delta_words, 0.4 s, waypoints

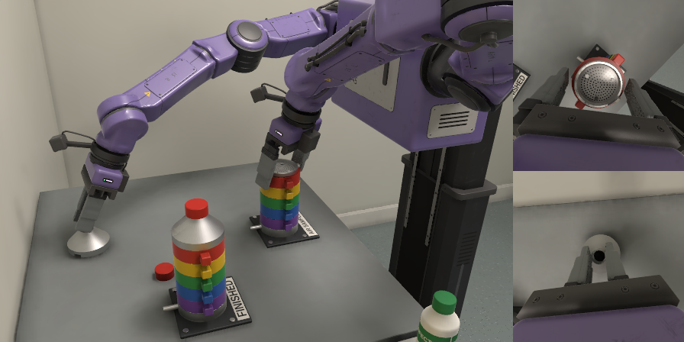R -324 471 764, -41 89 -20, -43 0 90, 25. L 48 399 828, -22 96 20, 67 0 74, 94. Base. Camera 1331, 0 43 90, 100 0 0

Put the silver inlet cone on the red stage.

R right 70 up 73 away 10 ccw 26 close 5 L up 1 B500500500
